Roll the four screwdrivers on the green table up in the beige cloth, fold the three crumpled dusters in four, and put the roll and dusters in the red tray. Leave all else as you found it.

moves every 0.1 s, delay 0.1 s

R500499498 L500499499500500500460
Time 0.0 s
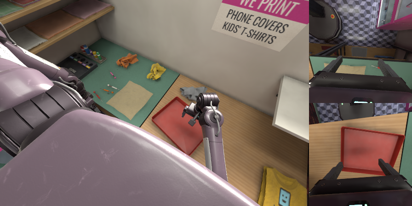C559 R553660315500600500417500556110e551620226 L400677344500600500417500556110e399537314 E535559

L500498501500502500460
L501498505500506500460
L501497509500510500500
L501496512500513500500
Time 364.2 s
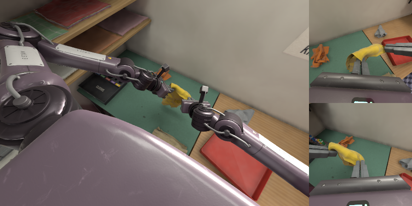C559 R544631334506564577600500492003e608586233 L523631348564570530543500410003e408552325 E535559

R484502492 L483501495502498497500
R480504491501499499500 L479503494502498496500
R478507492502499499500 L478505494502497495500
R479509493 L478506495503497495500
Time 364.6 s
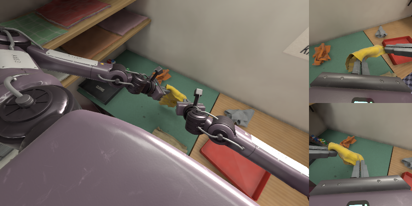C559 R537632332506563578600500493003e606586236 L517632346566567533545500411003e402552318 E535559

R481510494501499500500 L479509496503497496500
R482512495502498500500 L480511496502497497500
R483515495502498499500 L482513498502498497500
R487517497501498499500 L486515500502498497500
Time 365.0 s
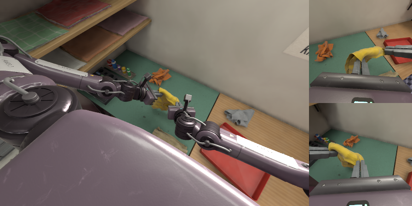C559 R529636330504560580600501494003e604583244 L508636344569562538548500412003e397551312 E535559

R495518503 L493517505500498499500
R504518508498499500500 L502517511499500502500
R509517511496500500500 L507516515499500503500
R511516513496500500500 L510514516498500503500
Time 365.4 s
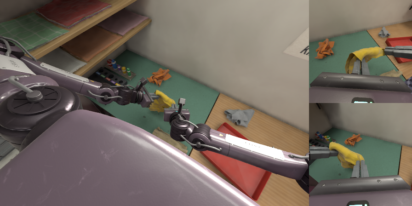C559 R526644332503560580600500496003e601582248 L505644346569561538549500413003e399553315 E535559

R512515513497500500500 L510513515498500504500
R511515512497500500500 L509513515498500504500
R510515512496500499500 L509513515498500504500
R511515513496500499500 L510513516498500504500
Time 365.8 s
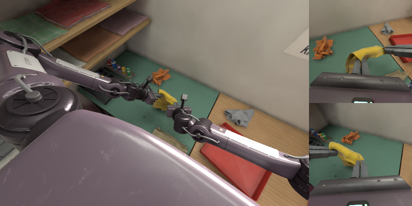C559 R530650338503564577600501496003e599586247 L509651353566566536548500412003e405555321 E535559

R512516513497499500500 L510514516498500504500
R512516512497499500500 L510514516499500504500
R511516512496500500500 L510513516499500505500
R511516512 L510514515498500505500
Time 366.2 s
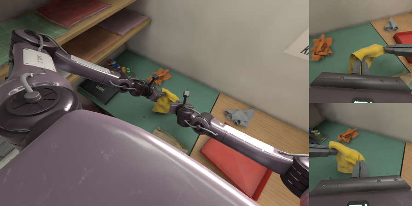C559 R535657345502567574600500496003e597587248 L514657359562571533547500412003e413558327 E535559

R511516511497500500500 L509514514498499504500
R510516511 L509515514498499504500
R510517511498500499500 L509516514498499504500
R511517511 L509516514499499504500
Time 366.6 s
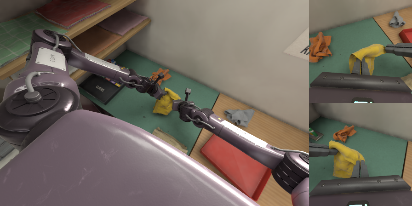C559 R539664352502570571600501496003e593589250 L518664366557576530547500411003e422561332 E535559

R511517511498500500500 L509516514499500503500
R509517509 L508514512499500503500
R507513506 L506510509499499503500
R505508502 L503506506
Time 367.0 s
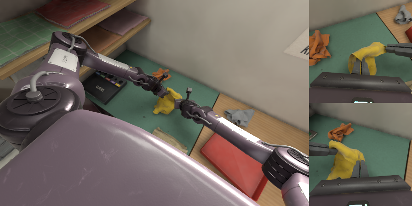C560 R543671357502571570600501496003e588590253 L522671371554580528546500411003e431564336 E535559

R503503499 L501502502
R501501498499499499500
hold
hold
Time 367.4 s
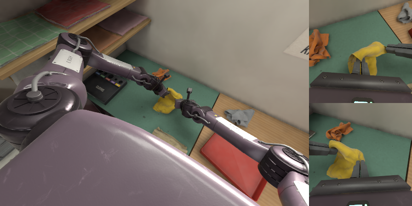C559 R544674359502572570600500496003e586591254 L523673373552581527546500411003e433565336 E535559

R504498501501500500500 L503497504501499499500
R507497505502500500500 L506495508501499498500
R511495509503500499500 L510494512502498497500
R513494512504500499500 L512492515503498495500
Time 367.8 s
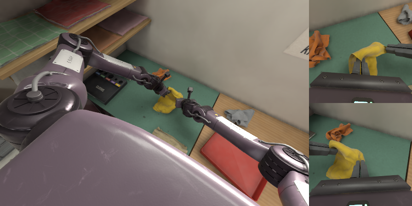C559 R545673360502571571600501496003e587590254 L524673375553580528547500412003e434566336 E535559

R514493513504500499500 L512492515503498495500
R514493513504500499500 L513492515503498495500
R514494513505500499500 L513492516503498495500
R515494513505500499500 L513492516503498496500
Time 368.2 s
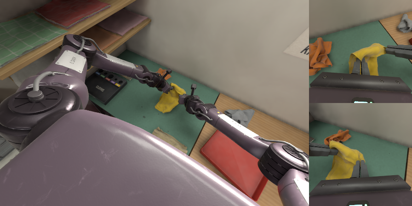C560 R550670367503566575600500496003e586589255 L530670381558575532549500413003e437567337 E535559

R515494513504500500500 L513493516503497496500
R515494514504501500500 L513493516502497496500
R514495513505501499500 L512493516502498497500
R514495512504501499500 L512493515502498497500
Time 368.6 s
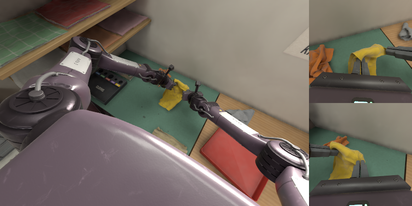C560 R556668374503560580600501495003e584589257 L536668388561570536551500414003e441569337 E535559

R510496509503501499500 L509495512502498497500
R507498505 L506496508
R504499500501500500500 L502497503501499499500
hold
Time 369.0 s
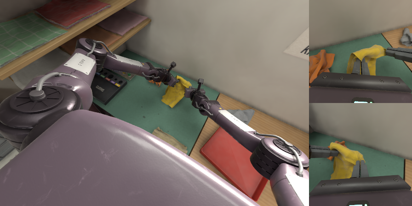C560 R560666379505556582600500494003e581589259 L540666393563567538552500415003e444571337 E535559

hold
hold
hold
R496499496498499499500 L495498498500500501500
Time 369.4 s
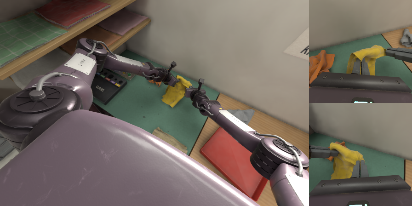C560 R561666379504556583600501494003e581589259 L540666394563567539552500415003e444571338 E535559

R491499493497497499500 L489497496499501503500
R486497491497496500500 L484496493498501504500
R482497489496495500500 L481495491497501505500
R481497489495494499500 L480495491497502505500
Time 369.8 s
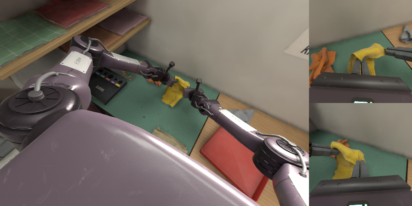C560 R555666377501559581600500499003e582588258 L535665391561571536551500414003e441569337 E535559

R482497490495495499500 L481496492497502505500
R486497492496496500500 L485497494498501504500
R491498494497497500500 L490498496499500503500
L496498498
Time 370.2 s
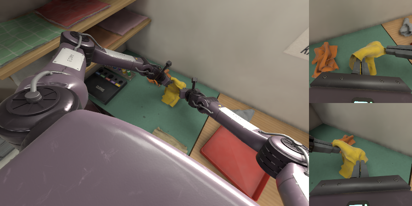C560 R548664374495564577600500506003e584586259 L528664388557576532548500413003e436565337 E535559

L498498499500500500500
hold
hold
L499499500
R500503497e496505501 L499502500e506502502
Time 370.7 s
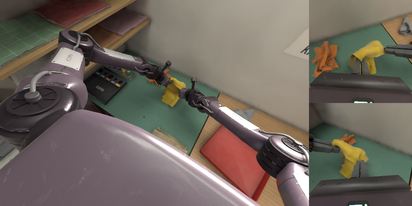C560 R548664374495564576600500507003e584586259 L528664388557577531548500412003e435564337 E535559

R500510497e497512501 L500509500e506508502
R501517498e497519501 L500516500e504518501
R501523498e495523502 L500522500e504524500
R501526498e494523502 L499524500e505525500
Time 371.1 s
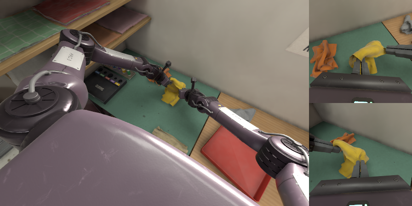C559 R548665374495564576600500507003e584586259 L528665388557576531548500412003e436563338 E535559

R501523498e495522502 L499522499e504523501
R501520497e497521501 L499519499e503522501
R501519497e497520501 L500518499e503522500
R501519497e497520502 L500518499e503521500
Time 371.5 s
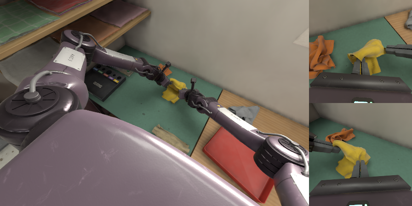C560 R548666374495564576600500507003e583587259 L527666388557576531548500412003e437564337 E535559

R501516497e499519502 L500515499e502519501
R501510498e501515501 L500509499e500515501
hold
hold
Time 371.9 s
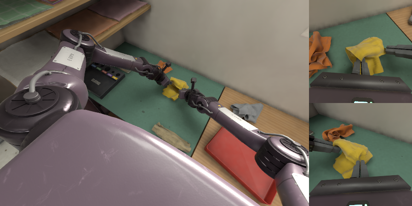C560 R548665374495564576600500507003e584586259 L528665388557577531548500412003e436563337 E535559

hold
hold
hold
R497502497 L496501499500500501500
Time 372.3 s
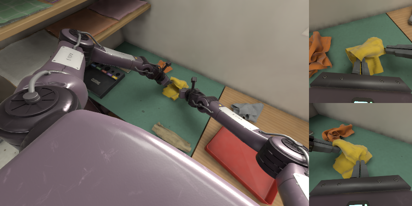C559 R548664374495564576600500507003e584586259 L528664388557576531548500412003e436563338 E535559

R494503495499499500500 L492502497499500502500
R490504494498498500500 L489503495499500502500
R488505493498498500500 L487505494499500503500
R488507493498498499500 L486507494498500504500
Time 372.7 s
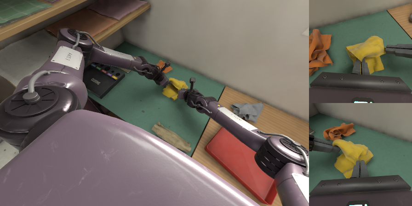C560 R545665373494565576600500508003e583587259 L525665387555578530548500412003e435563337 E535559

R489508493498498499500 L487507494498500504500
R490509493498498500500 L488508494498500504500
R491510493498498500500 L489510493498500503500
R492511493498499500500 L490511492499500503500
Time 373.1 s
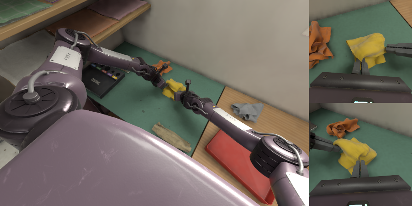C560 R540669371492567574599500511003e581588260 L519669385550582527547500412003e434563337 E535559

R493512493498499500500 L491511493
R494512494499499499500 L492511493499500502500
R495512494499499499500 L493511494
R497509495 L496509495500500501500
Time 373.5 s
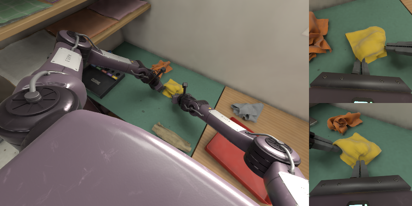C560 R537675369491569572599500513003e577590260 L516674382548584525547500412003e433564337 E535559

R499505496 L498505497500500501500
R501502497 L499502498
hold
hold
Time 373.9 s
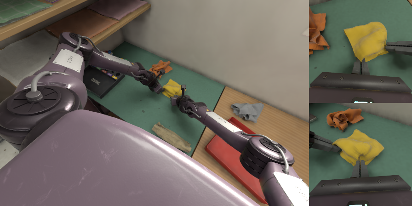C560 R536678368491570571599500513003e575591260 L514678381547585525547500412003e434565337 E535559

L500498499
R500499498
R499501496 L499500498501500499500
R499503495501499500500 L497503497501500498500
R499504494 L497504496501500498500
R499504494501500500500 L497503497501499498500
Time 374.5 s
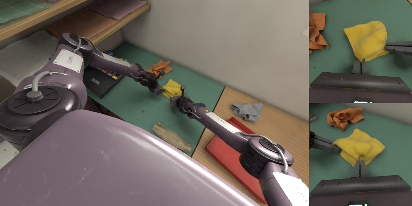C560 R535678368490569571599500513003e575592259 L514678380547584525546500411003e433566336 E535559

R500503495 L498501498501499499500
hold
hold
R501500498500500500519 L500499500501500500519
hold
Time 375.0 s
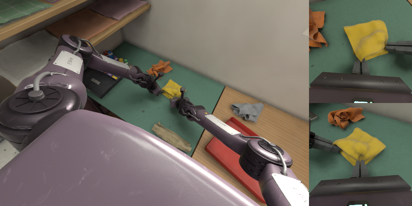C559 R535680366490568572599500514003e575593259 L513680379549583526547500412003e433567336 E535559

L499498500
hold
hold
hold
